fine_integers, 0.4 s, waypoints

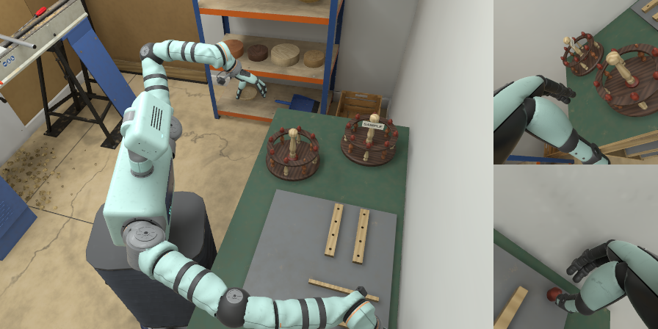R 702 -470 937, 0 0 -100, 87 -50 1, 27, tips 13 19 104, 20 60 106, 6 58 105. L 400 370 1147, 0 0 -100, -100 0 0, 81, tips 13 10 103, 18 -89 104, 3 -90 105. Base. Camera 412 -739 2014, -3 66 -75, 100 -4 -8
70237,-46998,93656,27167,15680,46,2697,1285,1933,10447,1988,5980,10568,569,5801,10527,40027,36995,114735,-22172,22243,-19,8060,1274,1033,10331,1778,-8907,10424,343,-8957,10523,0,0,0

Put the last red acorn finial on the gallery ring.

70046,-47032,90431,27274,15584,-93,2843,1310,1958,10447,1990,5975,10570,469,6101,10527,40102,36945,114718,-22170,22243,-3,8060,1274,1033,10331,1781,-8907,10425,343,-8957,10524,-2,-20,0
